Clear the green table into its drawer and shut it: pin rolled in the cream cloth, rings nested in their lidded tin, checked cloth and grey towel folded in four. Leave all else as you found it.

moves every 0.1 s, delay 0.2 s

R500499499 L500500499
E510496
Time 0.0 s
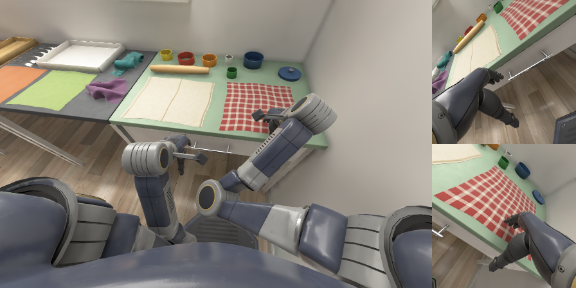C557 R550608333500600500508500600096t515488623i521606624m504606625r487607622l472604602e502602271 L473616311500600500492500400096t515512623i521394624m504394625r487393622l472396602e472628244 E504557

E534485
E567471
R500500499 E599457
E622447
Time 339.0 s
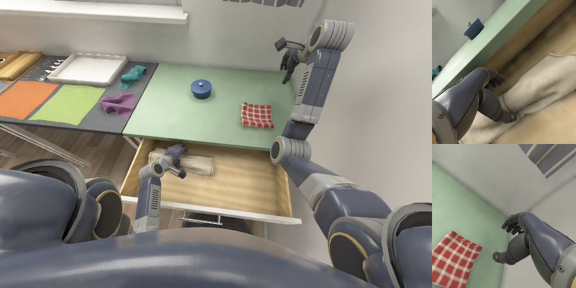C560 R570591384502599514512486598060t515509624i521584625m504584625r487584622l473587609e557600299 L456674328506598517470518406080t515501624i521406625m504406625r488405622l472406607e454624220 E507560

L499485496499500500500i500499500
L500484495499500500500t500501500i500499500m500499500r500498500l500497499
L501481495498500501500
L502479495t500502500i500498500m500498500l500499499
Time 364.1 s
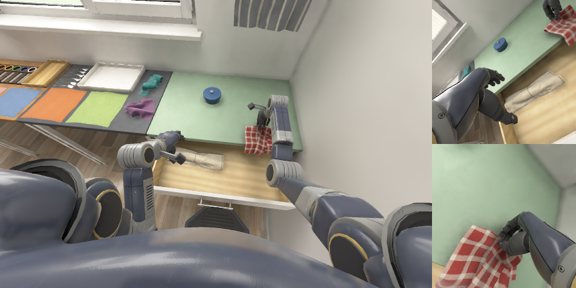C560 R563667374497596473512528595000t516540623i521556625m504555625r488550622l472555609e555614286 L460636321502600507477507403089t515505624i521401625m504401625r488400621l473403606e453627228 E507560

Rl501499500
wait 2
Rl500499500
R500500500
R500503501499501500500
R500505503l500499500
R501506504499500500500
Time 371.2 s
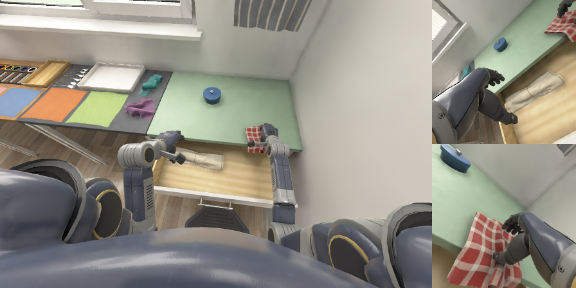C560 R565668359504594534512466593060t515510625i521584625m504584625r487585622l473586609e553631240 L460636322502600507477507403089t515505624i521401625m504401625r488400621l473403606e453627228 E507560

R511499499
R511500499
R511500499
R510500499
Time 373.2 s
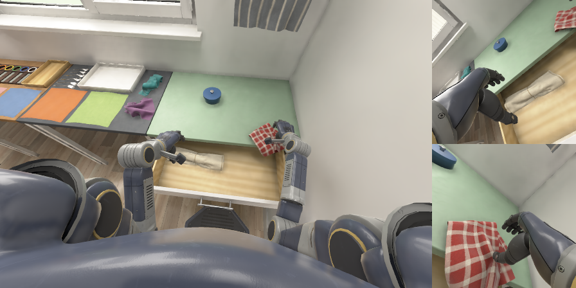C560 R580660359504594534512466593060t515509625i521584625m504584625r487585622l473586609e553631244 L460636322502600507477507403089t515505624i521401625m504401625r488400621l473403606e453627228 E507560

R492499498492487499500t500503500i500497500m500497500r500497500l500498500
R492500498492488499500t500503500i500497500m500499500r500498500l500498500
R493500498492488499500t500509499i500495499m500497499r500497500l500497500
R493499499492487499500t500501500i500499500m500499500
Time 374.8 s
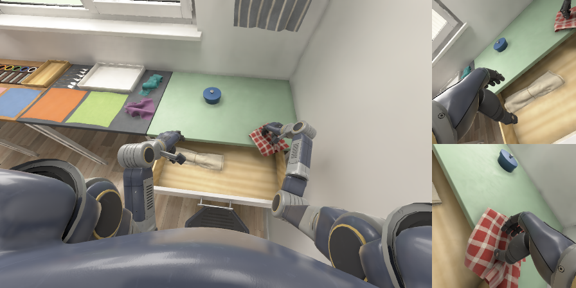C560 R572670356500600500456500590046t515516624i521577625m504578625r488578622l473580610e560627263 L460636321502600507477507403089t515505624i521401625m504401625r488400621l473403606e453627228 E507560

hold
hold
hold
R499501499
R499502499
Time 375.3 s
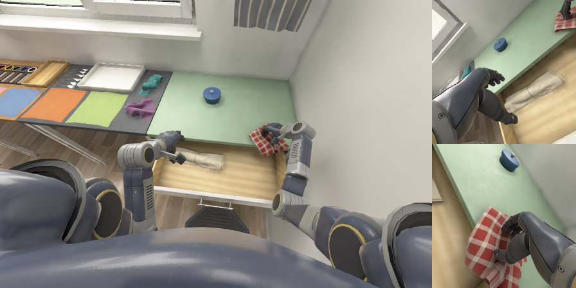C560 R572671356500600500455500590046t515516624i521577625m504578625r488578622l473580610e560627263 L460636321502600507477507403089t515505624i521401625m504401625r488400621l473403606e453627228 E507560

hold
R500501499
R500502499
R500502499
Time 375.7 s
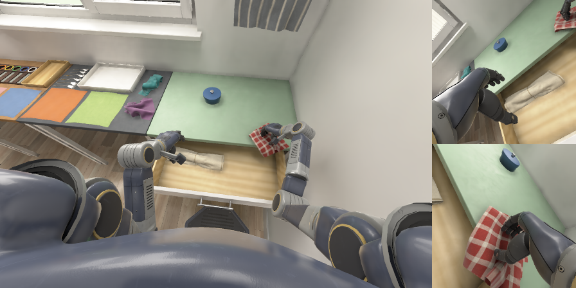C560 R572672356500600500455500589046t515516624i521577625m504578625r488578622l473580610e560627263 L460636321502600507477507403089t515505624i521401625m504401625r488400621l473403606e453627228 E507560

hold
Rt500500501
hold
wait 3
R496501501500503500500
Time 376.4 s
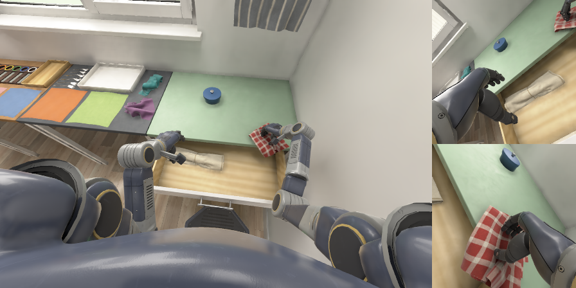C560 R572672357500600500455500590046t515516625i521577625m504578625r488578622l473580610e560627263 L460636322502600507477507403089t515505624i521401625m504401625r488400621l473403606e453627228 E507560

R491501505500508500500
R488501507500511500500
R486501507500511500500
R486501507500511500500
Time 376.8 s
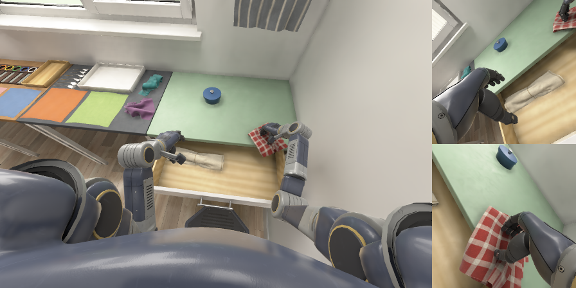C560 R569672359500600500464500593047t514515625i521577625m504577625r488578622l473580610e558627262 L460636322502600507477507403089t515505624i521401625m504401625r488400621l473403606e453627228 E507560

R486501507501511500500t501502499
R486501506501512500500
R486501505500512500500
R486501503500511500500
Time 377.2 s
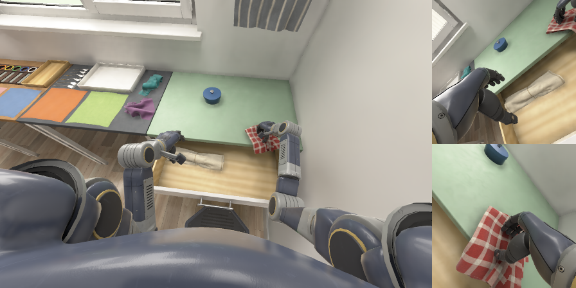C560 R564672362500600500481500598046t514516624i521577625m504577625r488578622l473580610e556628261 L460636322502600507477507403089t515505624i521401625m504401625r488400621l473403606e453627228 E507560

R486501502500511500500
R486501501500511500500t501501500
R486501501501511500500
R486501501500511500500m500500501
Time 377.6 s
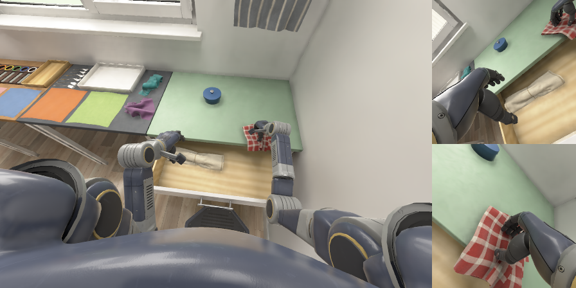C560 R558672363500600500497500600046t514517624i521577625m504577625r488578622l473580610e554628261 L460636322502600507477507403089t515505624i521401625m504401625r488400621l473403606e453627228 E507560

R486501500500511500500t502500501
R490501500500508500500
hold
R498502499500501500500m501500500
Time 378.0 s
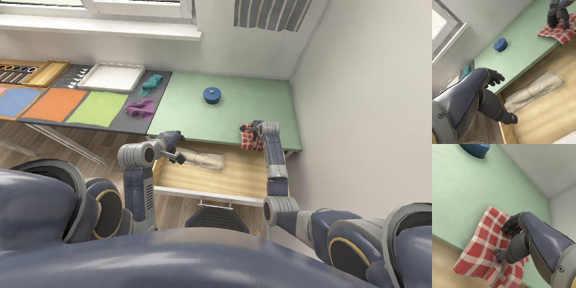C560 R553672364500600500512500599046t515517624i521577625m504577626r488578622l473580610e552628260 L460636322502600507477507403089t515505624i521401625m504401625r488400621l473403606e453627228 E507560

hold
hold
R499493498501499500500t502499500i500501500m500501500r500501500l500501500 L512506504503501499500r500501500l500498499
R499484498503497500500t502497500i500502500m500503500r500502500l500502500 L525512509506502498500t500499500i500501500m500501500r500502500
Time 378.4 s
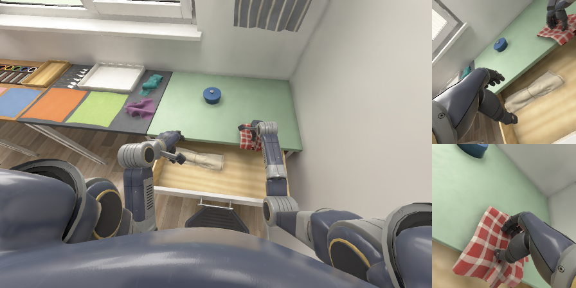C560 R553672364500600500513500599046t515516625i521577625m505577626r488578622l473580610e552628260 L460636322502600507477507403089t515505624i521401625m504401625r488400621l473403606e453627228 E507560

R502480497504496500500t500497500i500502500 L530514510507503498500
R504483493505495501500t499496500i500503500m499504500r500503500l500503500 L530513509508503498500t500498500l499499499
R509489488507493501500i500503500r500503500 L530514509508503498500t500499500i500501500
R513495483509491501500t499497500i500504500m500503500r500504500l500503500 L530514510508502498500m500501500r500501500
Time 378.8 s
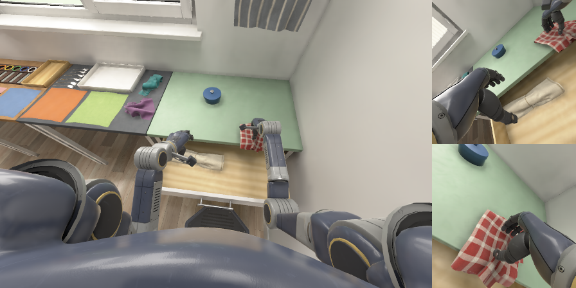C560 R554665363500600506507494600051t516514625i521580625m504580626r488580622l473583610e553629257 L472641326505599516473517405087t515504624i521402625m504402625r488401621l473403606e451625223 E507560

R515498480510490502500t499497500i500504500m500503500r500504500l500503500 L530514509508502498500
R516499479511489502500t499496500i500504500m500503500r500504500l500503500 L529514509508503498500t500499500i500501500m500502500r500501500l500497499
R517500478511489502500t500496500i500504500m500504500r500504500l500503500 L529513508508503497500r500501500
R517500478510490502500t500496500i500503500r500503500l500503499 L529513507508503497500t500498500r500501500
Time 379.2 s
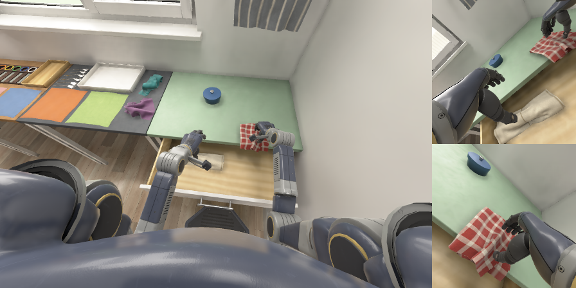C560 R559664357497598518494482598058t515510625i521584625m504584626r487584622l472587610e554630248 L484647331508596526471527408086t515504624i521403626m504403625r488402621l473405607e449625222 E507560

R516500479510490502500t500496500i500504500m500504500r500504500l500503499 L528514506508503497500t500499500
R516501480511490501500t500496500i500504500m500504500r500504500l500504499 L527514505508502497500
R514501482511489501500t500496500i500504500m500504500r500504500 L527514503508502496500
R512501484510490502500t500496500i500503500m500504500r500503500l500505498 L527513502508503496500i500501500m500501500r500501500l500501500
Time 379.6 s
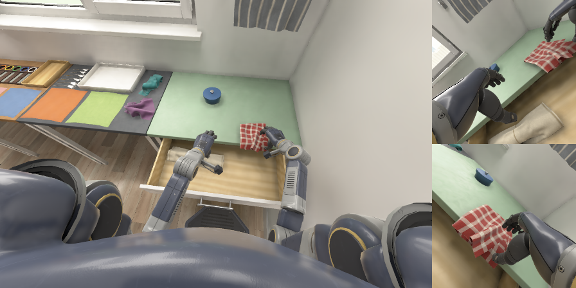C560 R567664347490593534479464591069t515505625i521589625m504589626r487590622l473590609e552631235 L498654335514592537468540414083t515502624i521404626m504404625r488403621l473403606e449625223 E507560

R510502487508492502500 L526514502508503497500
R508502489506494501500i500502500r500502500 L526514502508502497500
R506502492504497501500i500501500 L526514501508502496500
R504503495503498501500 L525512501508503496500
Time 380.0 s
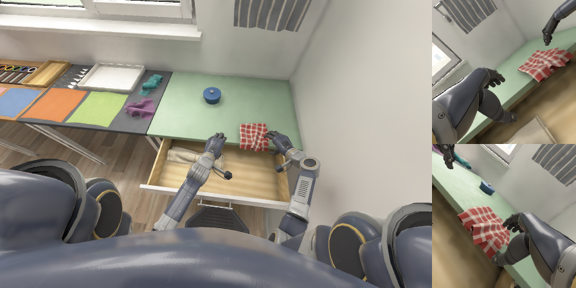C560 R571664342483588544469453582076t515501625i521592625m504593626r487593622l473594607e551631234 L510660336520586547467551421082t515502624i521405626m504405625r488404621l473407608e453625224 E507560

L516507500
R500499499 L505502500502501499500e513497498
R499499499
hold
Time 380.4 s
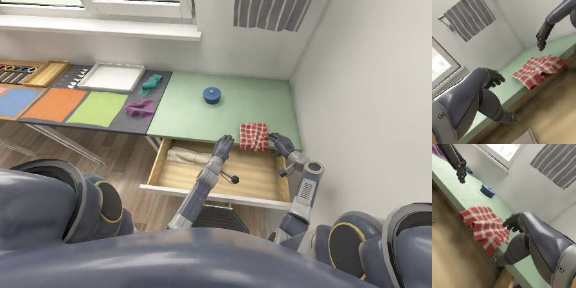C560 R572665341481587546468450581077t515501625i521593625m504593626r487594622l473595607e550631234 L517663337524582552467558426082t515502624i521405626m504405625r488404621l473407608e461624222 E507560

hold
Lt500499500i500501500r500501500l499497499e505498498
R500501499 L507503499502501499500
R500502499502499501500t500499500i500501500m500501500 L518509500505502498500
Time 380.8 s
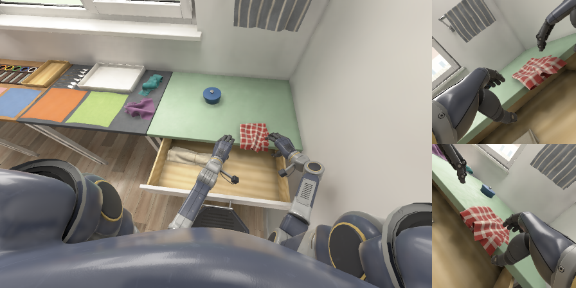C560 R572665341481587546468450581077t515501625i521593625m504593626r487594622l473595607e550631234 L517663337524581553467558426082t515502624i521405626m504405625r488404621l473407608e463623222 E507560

R500503499 L524513502507502497500
R500504499502499501500 L526514503508502496500m500501500
R500504499502499501500 L524513503508502497500
R499504499503498501500m500501500r500501500l500501500 L521512504506502498500
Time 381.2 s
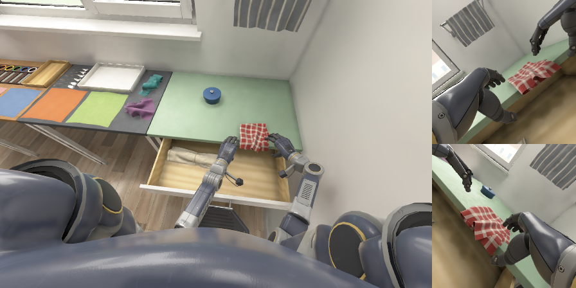C560 R572666341480586548468448579078t515500625i521593625m504593626r487594622l473595607e550631234 L525667338528576558467565431080t515501624i521406626m504405625r488405621l472404607e466624224 E507560

R499504499 L516511506504502498500
R499504499502499501500 L511510508
R499504499502499501500 L508509509
R500504499503498501500 L508508510
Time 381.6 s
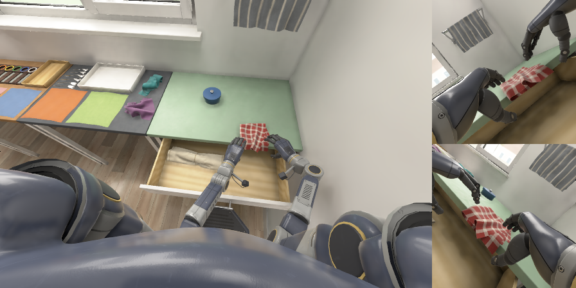C560 R572669341477583550467445577079t515500625i521594625m504594626r487594622l473595607e550631235 L535673341532571563468571437080t515501624i521406626m504406625r488405621l472404607e471625233 E507560

R500502499 L505506507
hold
L500500499
hold
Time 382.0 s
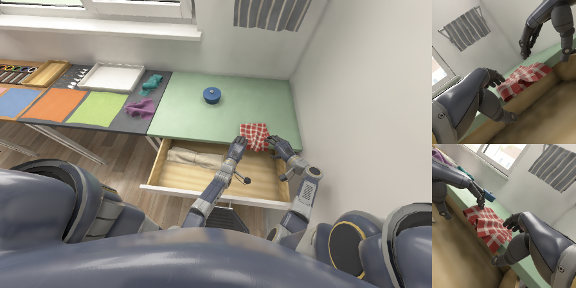C560 R572670341476582552466443574079t515500625i521594625m504594626r487594622l473595607e551631236 L537676344532571563467571437080t515501624i521406626m504406625r488405621l472404607e473625237 E507560

hold
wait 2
R498500500
hold
hold
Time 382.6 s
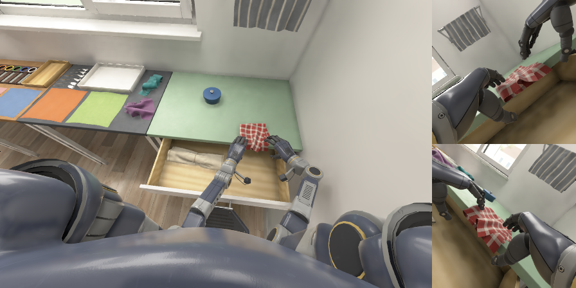C560 R572670341476582552466443575079t515500625i521594625m504594626r487594622l473595607e551631236 L537676344532571563467571437080t515501624i521406626m504406625r488405621l472404607e474625237 E507560

L499500500
L501501504
L503503507
L504504509
L504504510
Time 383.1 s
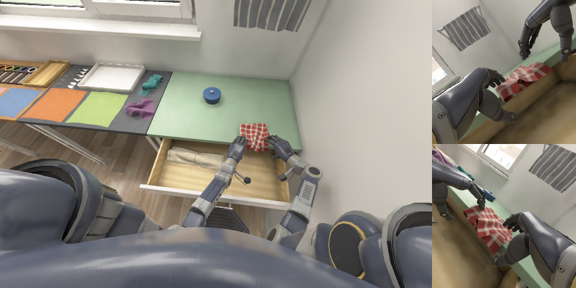C560 R572670341476582552466443574079t515500625i521594625m504594626r487594622l473595607e551631236 L538676345533571563467571437080t515501624i521406626m504406625r488405621l472404607e474625239 E507560

L504502509
L503500509
L503499509
L503499509
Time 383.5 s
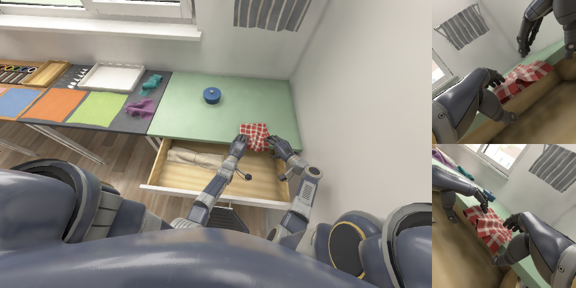C560 R572670341476582552466443575079t515500625i521594625m504594626r487594622l473595607e551631236 L540678350532571563467571437080t515501624i521406626m504406625r488405621l472404607e478625244 E507560

L503499508
L502499508t500497500i500502500m500503500r500503500l500502501
L501498504t500494500m500502500r500506500l500505502
L499497500t500496500i500502500m500503500r500504500l500503501
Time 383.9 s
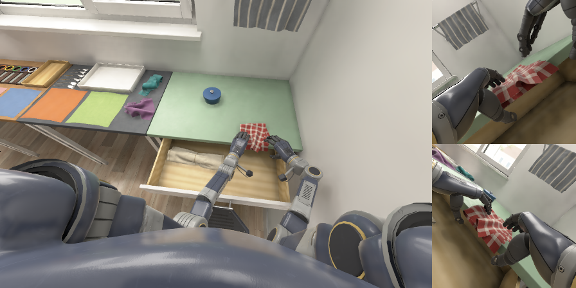C560 R572670341476582552466443575079t515500625i521594625m504594626r487594622l473595607e551631236 L542678354532571563467571437080t515501624i521406626m504406625r488405621l472404607e480624249 E507560

L498497497t500496500i500502500r500505500l500505502
L498497497t500489500i500506500m500504500r500505500l500504501
L498497497t501481500i500510500m500506500l500504501
L498498497t501481499i500511500m500507500r500504500l500504500
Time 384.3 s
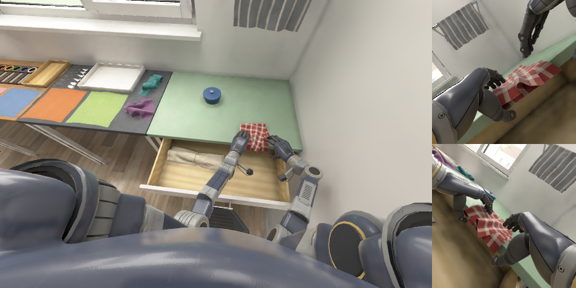C560 R572670341476582552466443575079t515500625i521594625m504594626r487594622l473595607e551631236 L542677354533571563467571437071t515495624i521409626m504409625r488411621l472409609e480624248 E507560

L498497497t500486499i500509500m500508500r500506500l500505500
L498496498t500493499m500507500r500508500l500507500
L498496499t499497500m500506500r500509500l500508500
L498497499i500502500m500504500
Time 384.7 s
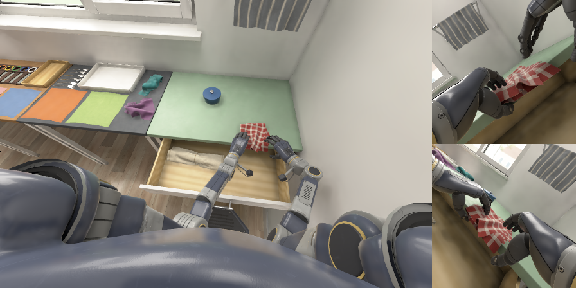C560 R572670341476582552466443574079t515500625i521594625m504594626r487594622l473595607e551631236 L541676353533571563467571437046t517480624i521421626m504418625r488418621l472416609e479625246 E507560

L498497498t499500500i500501500r500502500l500502500
L498497497t499502500l500499500
L498498497t499504500r500498500l500498500
L498499497t499501500i500503500m499503500r500501500l500501500
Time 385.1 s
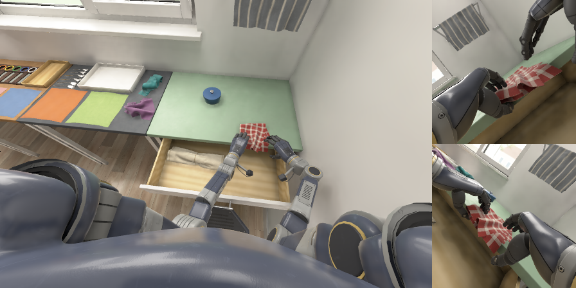C560 R572670341476582552466443575079t515500625i521594625m504594626r487594622l473595607e551631236 L541675353533571563468571437042t516480624i521423626m505423625r488425621l472423609e479625245 E507560

L499498496t500494499i500504499m500501500r500504500l500505500
L499498496t500486498i500507499m500502500
L498498497t501480496i500509498m500504499r500504500l500504500
L498499496t501484496i500508499m500505499r500503500l500503500
